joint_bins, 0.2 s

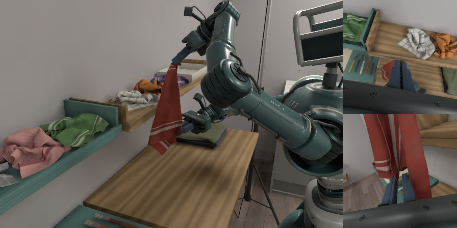R joints 66 28 -73 112 -146 28 37, 485 106 1112, 47 87 -17, 88 -48 -1, 12. L joints 127 32 -76 98 -97 97 62, 486 112 1365, 74 -4 -67, -5 -100 0, 2. Torso joints 425. Base. Camera 138 973 1509, 37 -87 -33, -92 -39 1

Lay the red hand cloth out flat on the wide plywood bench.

129 126 128 127 128 129 128 14 128 128 128 128 128 128 128 0 128 128 128 128
